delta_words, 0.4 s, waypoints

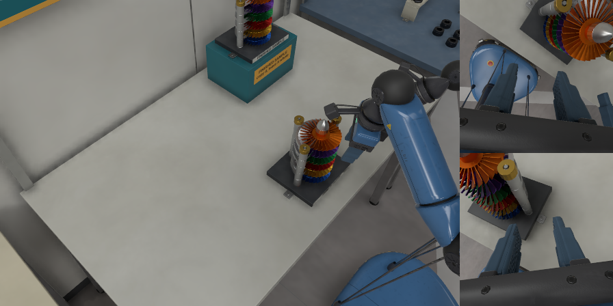R 401 817 785, -70 71 10, 15 1 99, 43. L 277 730 594, -10 98 18, 29 -15 95, 47. Base. Camera 1004, -1 78 62, 100 1 0

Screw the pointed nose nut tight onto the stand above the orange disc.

R right 1 L right 16 down 1 near 51 ccw 1 B499500500
